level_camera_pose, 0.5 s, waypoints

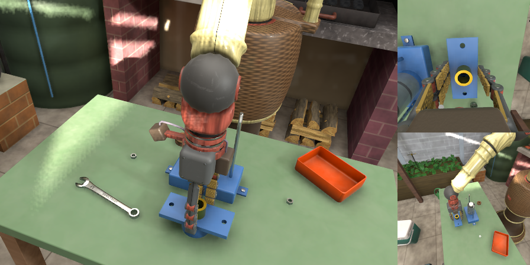R 30 501 397, 0 100 1, -34 1 -94, 57. Camera 547, 4 62 79, 100 -6 0
R507625349500600501466501406057

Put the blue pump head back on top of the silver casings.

R509587361500600501466501406046
